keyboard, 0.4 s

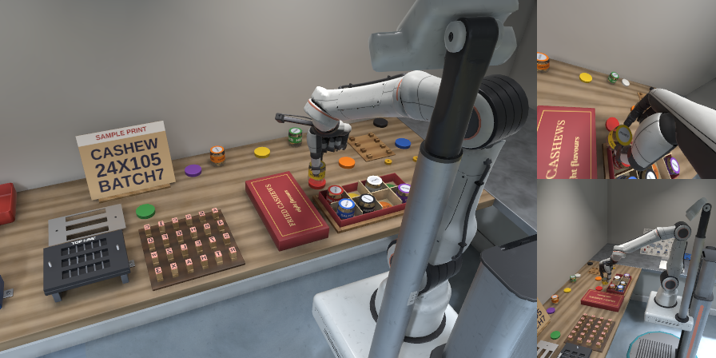R 149 773 1086, 0 100 0, 25 0 97, 26, tips 21 35 176, 22 101 178, 9 64 89, -14 61 79, -31 59 72. Camera 914, 0 61 79, 100 -1 0

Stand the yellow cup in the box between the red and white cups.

> d90 f1 s1 q4 x16
